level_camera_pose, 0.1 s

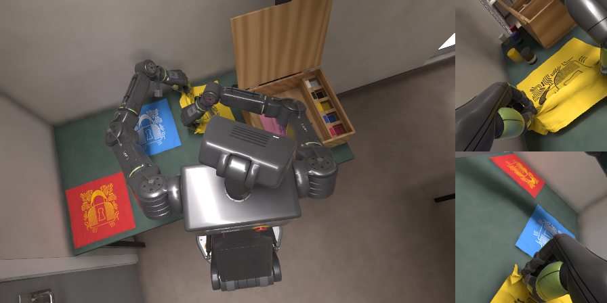R -179 1120 496, -1 100 1, -94 0 -34, 0, tips 15 38 122, 21 46 124, 5 44 124, -13 47 121, -28 49 110. L -238 1121 666, -1 100 -1, -95 -1 -31, 0, tips 16 -61 117, 21 -65 124, 4 -56 123, -12 -60 122, -28 -62 109. Base. Camera 1194, -3 95 32, 100 3 0
R455780374499600501406500466000t500500500i500500500m500500500r500500500l500500500 L441780417499600499405499469000t500500500i500500500m500500500r500500500l500500500 B500500500

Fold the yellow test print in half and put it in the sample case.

R456778374t504526487i497483491m501493496 L441778417t503486491i499515495m501503498r500499500
